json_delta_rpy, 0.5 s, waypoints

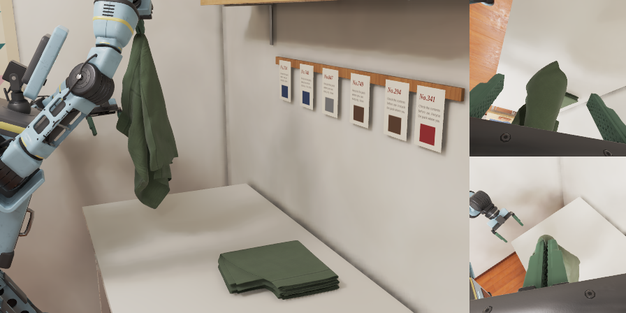R 484 -78 1531, 31 69 -65, 91 -42 -1, 3. L 401 266 1146, 16 -55 -82, 96 27 0, 110. Base. Camera 148 -1846 1589, 33 91 -26, 94 -35 -3

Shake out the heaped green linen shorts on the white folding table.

{"right": {"position": {"x": -0.4, "y": -0.1, "z": 0.7}, "rotation": {"roll": 0.1, "pitch": -0.1, "yaw": 0.0}, "grip": 0.02}, "left": {"position": {"x": -0.6, "y": 0.1, "z": 0.4}, "rotation": {"roll": 0.6, "pitch": 0.3, "yaw": 0.7}}, "base": {"forward": -0.6, "left": 0.2, "turn_left": 0.0}}
